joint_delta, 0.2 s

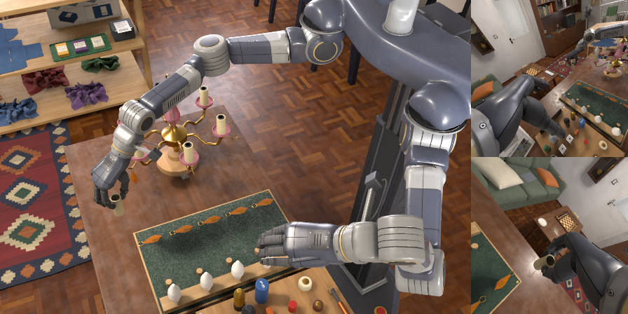R joints 21 83 -86 44 77 -50 8, 727 -147 200, 0 0 -100, 96 30 0, 20, tips 15 28 124, 24 63 125, 6 64 125, -10 42 57, -22 41 51. L joints 50 71 -19 79 84 -111 -6, 486 310 432, -7 -42 -91, -85 50 -16, 96, tips 15 12 123, 21 -106 124, 4 -106 125, -13 -107 122, -28 -104 102. Torso joints 647. Base. Camera 830 738 1217, -32 -62 -72, -89 45 0

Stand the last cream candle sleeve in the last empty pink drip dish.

R521517530461513474463485t501512497i499495499m500495498r500501499l500500500 B500500500
